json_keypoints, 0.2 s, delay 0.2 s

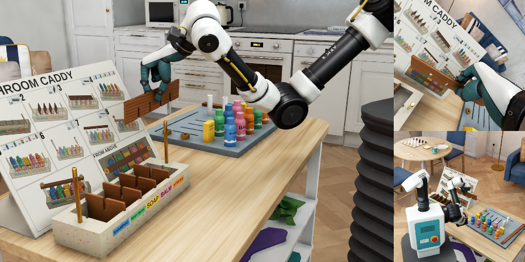R 532 -461 192, 7 -9 -99, 58 -81 11, 0, tips 15 39 124, 24 53 125, 6 54 125, -10 43 56, -22 42 51. Base. Camera 910 447 429, -45 -83 -32, -88 48 -1
{"arm": {"points": [523.9, -450.3, 311.0, 526.2, -452.5, 190.6, 537.8, -468.6, 192.8], "thumb": [14.9, 38.8, 123.5], "index": [23.8, 53.2, 125.5], "middle": [5.9, 53.8, 124.7], "ring": [-9.9, 43.1, 55.8], "little": [-21.9, 42.2, 50.8]}, "base": [0.0, 0.0, 0.000]}

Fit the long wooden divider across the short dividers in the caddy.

{"arm": {"points": [523.3, -450.6, 311.4, 525.7, -452.7, 191.0, 537.4, -468.9, 193.3], "thumb": [17.1, 57.2, 116.1], "index": [21.7, 43.8, 121.5], "middle": [5.3, 45.0, 120.3], "ring": [-10.0, 43.3, 55.6], "little": [-21.6, 42.3, 51.0]}, "base": [0.0, 0.0, 0.107]}
